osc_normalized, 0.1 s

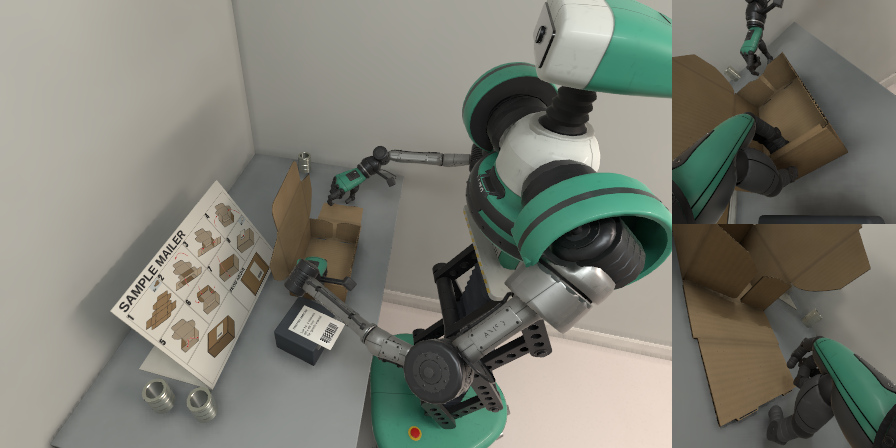R 386 -399 15, 34 2 -94, 77 57 29, 36, tips 15 12 112, 15 82 113, 6 44 74, -10 40 66, -21 39 60. L 428 -10 53, 1 -7 -100, 11 99 -7, 5, tips 16 -33 124, 23 -53 123, 6 -53 123, -10 -44 55, -22 -42 51. Base. Camera 370 601 878, 2 -72 -69, -100 -4 2

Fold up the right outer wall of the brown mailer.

[0.002, 0.001, -0.011, 0.000, 0.000, 0.000, 0.25, 0.000, 0.000, 0.000, 0.000, 0.000, 0.000, 0.000, 0.000, 0.000, 0.000, 0.000, 0.000, 0.000, 0.000, 0.000, 0.000, 0.000, 0.000, 0.000, 0.000, 0.000, 1.00, 0.000, 0.000, 0.000, 0.000, 0.000, 0.000, 0.000, 0.000, 0.000, 0.000, 0.000, 0.000, 0.000, 0.000, 0.000, 0.000, 0.000, 0.000]
